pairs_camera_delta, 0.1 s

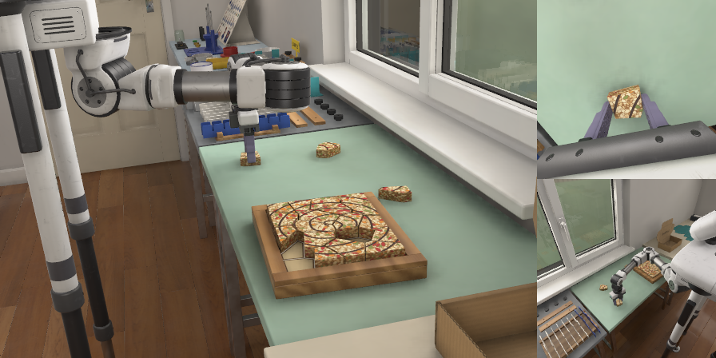R -47 -64 1589, 6 93 37, 13 36 -93, 50. Base. Camera 542, -7 -93 -37

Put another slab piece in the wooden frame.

position x=-1 y=-12 z=-5 rotation rx=+0.0 ry=+0.0 rz=-0.1 grip=-2
